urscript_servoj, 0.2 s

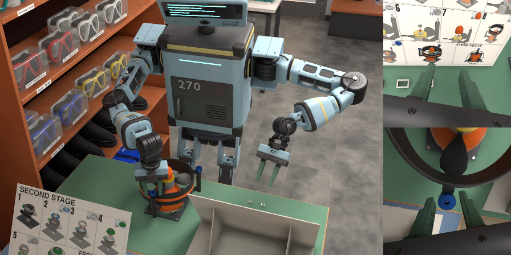R joints 83 6 -73 59 -111 94 -153, 554 -42 176, 0 1 -100, -39 92 0, 38. L joints 87 84 -99 134 40 -46 -124, 410 327 200, 65 -17 -74, -25 -97 1, 38. Torso joints 513. Base. Camera 1667 456 1259, -79 -25 -56, -30 96 -1
servoj([1.4472, 0.1059, -1.2680, 1.0277, -1.9442, 1.6477, -2.6788]) # right
rq_move(168) # right
servoj([1.5237, 1.4665, -1.7315, 2.3447, 0.7024, -0.8048, -2.1706]) # left
rq_move(167) # left
set_torso([0.513])
set_base([0.000, 0.000, 0.0000])

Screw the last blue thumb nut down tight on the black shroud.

servoj([1.4469, 0.1059, -1.2682, 1.0258, -1.9442, 1.6473, -2.6771]) # right
rq_move(255) # right
set_base([0.000, 0.000, 0.0002])
